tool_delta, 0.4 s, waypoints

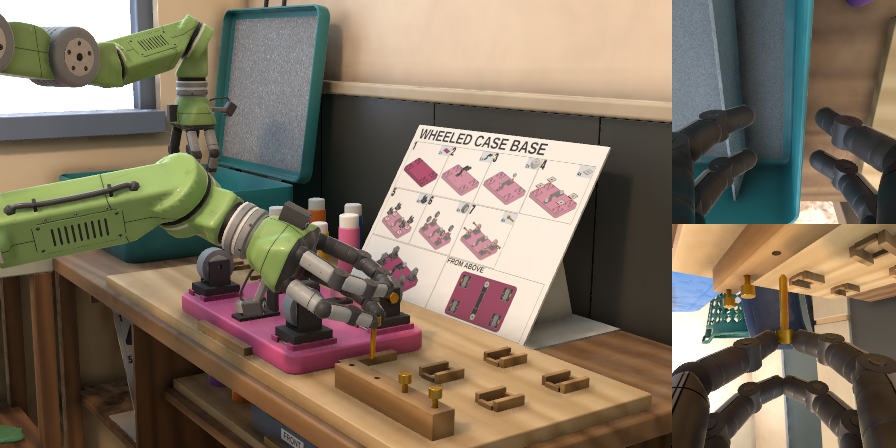R 43 272 983, 87 41 -28, 32 -4 95, 8, tips 18 -10 146, 18 13 146, -18 4 143, -18 -6 143. L -270 248 1796, 0 100 0, 53 0 -85, 43, tips 18 30 146, 18 -29 146, -18 -29 146, -18 29 146. Base. Camera 404, 0 19 98, 100 0 0

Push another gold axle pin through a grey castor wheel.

R515512489501550527492t500516492i500476488m500485492r500516492 L500500500500500500501i500500500m500500500r500500500 B500500500
